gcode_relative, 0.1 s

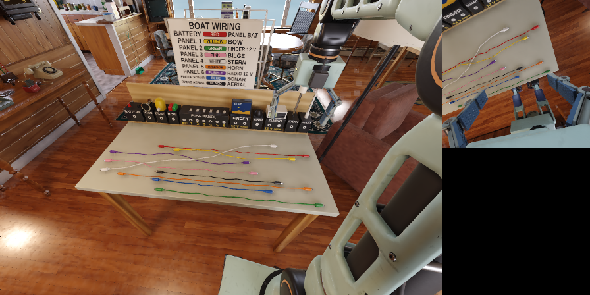R 470 26 326, 0 0 -100, 0 -100 0, 138. Base. Camera -2 154 637, 68 17 -72, 24 -97 0

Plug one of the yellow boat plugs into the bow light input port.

M100 (base) 0.1 8.8 0.3
